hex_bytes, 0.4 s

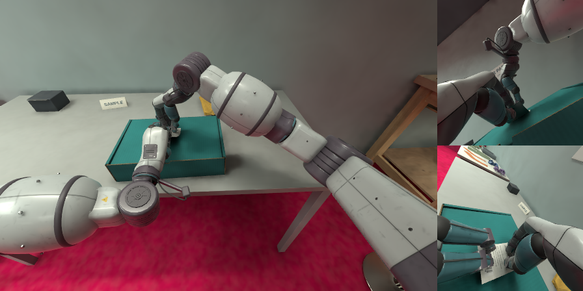R -181 380 527, -2 100 2, -81 -3 58, 10, tips 21 43 153, 29 74 154, 6 73 154. L -176 367 449, -7 50 86, 5 87 -50, 0, tips 22 -49 153, 29 -65 154, 6 -66 154. Base. Head -5 42. Camera 491, 0 67 74, 100 0 0

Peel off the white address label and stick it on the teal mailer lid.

7F7801841800800800E8A800800800800800800800800800800800800800800800FFF800800800800800800800800800800800800800800
